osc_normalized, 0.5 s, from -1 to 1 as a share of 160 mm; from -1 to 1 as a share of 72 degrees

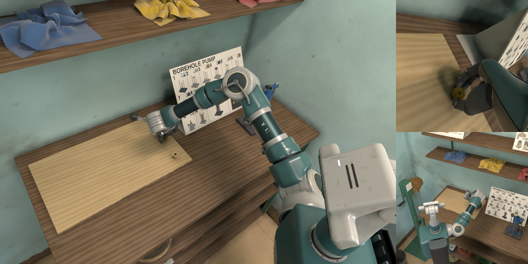R 527 -484 29, 0 0 -100, -9 -100 0, 22, tips 15 28 125, 24 64 126, 6 66 126, -10 40 66, -21 39 60. Base. Camera 340 260 886, 4 -69 -72, -98 -18 12

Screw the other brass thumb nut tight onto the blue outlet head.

[0.000, 0.000, 0.000, 0.000, 0.000, 0.000, 0.87, 0.006, 0.052, -0.021, -0.004, -0.012, -0.012, 0.000, -0.012, -0.011, 0.000, 0.000, -0.031, 0.004, 0.001, -0.023, 0.000, 0.000, 0.000]
